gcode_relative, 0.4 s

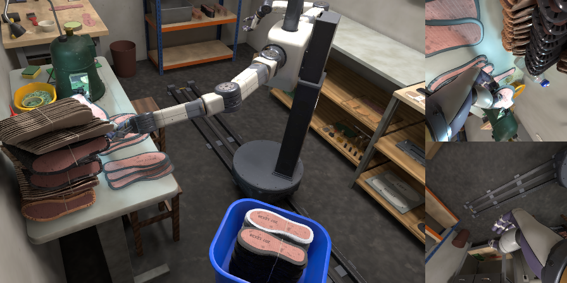R 458 -562 884, 92 -24 -30, -30 7 -95, 21, tips 15 29 124, 21 65 126, 5 65 126, -12 65 121, -28 68 109. L 545 798 906, 99 -11 12, -14 -14 98, 0, tips 16 -38 124, 21 -54 125, 4 -51 124, -13 -48 121, -27 -50 109. Base. Camera -236 1547 1706, 29 -70 -65, -90 -43 6

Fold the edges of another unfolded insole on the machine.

T2 G91 G1 X4.2 Y4.8 Z1.9 A0.0 B0.1 C-2.0 S0.3
